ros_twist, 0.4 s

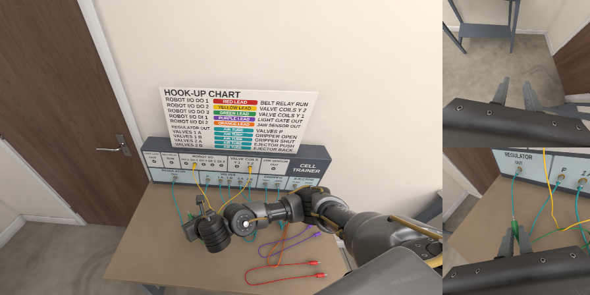R 484 -53 991, 68 20 -71, 24 -97 -4, 12. L 120 644 1042, 47 50 -73, 73 -68 0, 30. Base. Head -21 40. Camera 130 -30 1628, 71 -28 -64, -36 -93 0

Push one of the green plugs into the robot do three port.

right_twist: {linear: {x: 0.102, y: -0.050, z: 0.093}, angular: {x: 0.13, y: 0.23, z: -0.62}}
right_gripper: {position: 0.000}
left_twist: {linear: {x: 0.000, y: 0.000, z: 0.000}, angular: {x: 0.00, y: 0.00, z: 0.00}}
left_gripper: {position: 0.030}
cmd_vel: {linear: {x: 0.000, y: 0.000}, angular: {z: 0.000}}
head: {pan: 0.00, tilt: 0.00}
